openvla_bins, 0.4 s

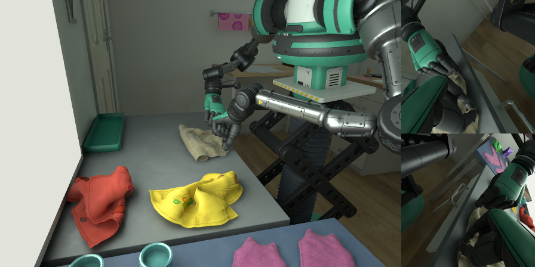R 50 -7 914, -19 92 35, 25 39 -89, 0, tips 16 40 123, 16 55 124, 6 45 64, -10 42 57, -22 41 52. L 81 41 804, -19 92 35, 24 39 -89, 0, tips 16 -38 123, 17 -54 124, 7 -45 64, -10 -42 57, -22 -41 52. Base. Camera 1089, 2 -92 -39

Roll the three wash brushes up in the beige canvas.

127 127 132 129 128 128 78 127 113 129 127 142 129 128 128 133 128 128 132 129 127 132 129 130 124 128 128 128 85 128 145 129 127 112 129 127 129 134 128 128 131 128 128 132 128 128 128
